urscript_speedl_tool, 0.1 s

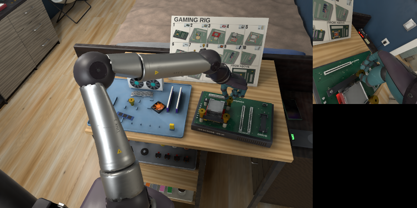R 232 652 624, 1 100 1, 96 -1 26, 11, tips 15 34 124, 24 60 125, 7 60 125, -10 40 66, -21 39 60. Base. Camera 774, -6 73 68, 100 8 0

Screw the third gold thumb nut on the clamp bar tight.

speedl(in_tool([0.002, 0.005, -0.004, 0.00, 0.00, 0.00]), a=5)
rq_move(212)
set_thumb([0.001, -0.039, 0.000])
set_index([0.000, 0.034, -0.002])
set_middle([-0.001, 0.044, 0.000])
set_ring([0.000, 0.000, 0.000])
set_little([0.000, 0.000, 0.000])
set_base([0.000, 0.000, 0.00])
